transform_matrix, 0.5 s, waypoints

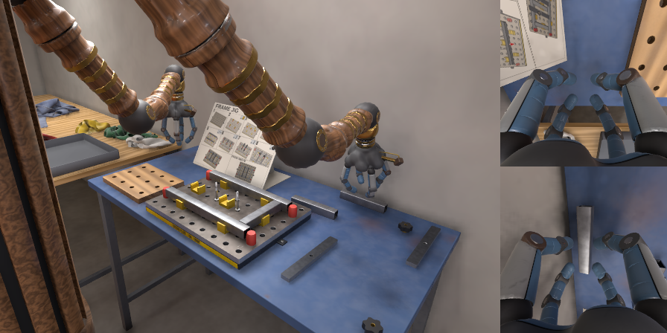R 892 -264 930, 29 -1 -96, -67 71 -21, 56, tips 0 -38 179, 37 0 179, 0 37 179, -38 0 178. L 681 512 975, 0 0 -100, -71 -71 0, 42, tips 0 31 179, 31 0 179, 0 -30 179, -31 0 179. Base. Camera -163 -663 1454, 69 61 -39, 67 -74 1
right matrix: -0.682 -0.671 0.291 0.892 -0.702 0.712 -0.005 -0.264 -0.204 -0.208 -0.957 0.930; gripper: 0.056; thumb: 0.000 -0.038 0.179; index: 0.037 0.000 0.179; middle: 0.000 0.037 0.179; ring: -0.038 0.000 0.178
left matrix: 0.707 -0.707 0.003 0.681 -0.707 -0.707 -0.003 0.512 0.005 0.000 -1.000 0.975; gripper: 0.042; thumb: 0.000 0.031 0.179; index: 0.031 0.000 0.179; middle: 0.000 -0.030 0.179; ring: -0.031 0.000 0.179
base: 0.000 0.000 0.000

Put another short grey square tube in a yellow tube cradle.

right matrix: -0.670 -0.682 0.294 0.905 -0.713 0.701 0.003 -0.259 -0.208 -0.208 -0.956 0.876; index: 0.038 0.000 0.179; middle: 0.000 0.038 0.178
left matrix: 0.707 -0.707 0.002 0.681 -0.707 -0.707 -0.003 0.512 0.004 0.000 -1.000 0.974
